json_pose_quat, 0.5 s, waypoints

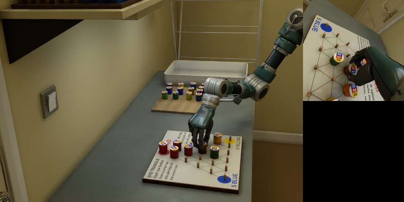R 628 -239 52, 5 0 -100, 99 13 5, 26, tips 15 26 124, 24 67 125, 6 67 125, -10 42 56, -22 42 51. Base. Camera 1589 511 708, -64 -68 -37, -72 69 -4
{"arm": {"position": [0.628, -0.239, 0.052], "rotation": [0.018, 0.661, 0.750, 0.018], "gripper": 0.026, "thumb": [0.015, 0.026, 0.124], "index": [0.024, 0.067, 0.125], "middle": [0.006, 0.067, 0.125], "ring": [-0.010, 0.042, 0.056], "little": [-0.022, 0.042, 0.051]}, "base": [0.000, 0.000, 0.000]}

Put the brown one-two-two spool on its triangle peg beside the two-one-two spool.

{"arm": {"position": [0.619, -0.248, 0.087], "rotation": [0.016, 0.674, 0.738, 0.017], "gripper": 0.034, "thumb": [0.015, 0.022, 0.124], "index": [0.024, 0.071, 0.125], "middle": [0.006, 0.070, 0.125], "ring": [-0.011, 0.042, 0.056], "little": [-0.022, 0.042, 0.050]}}
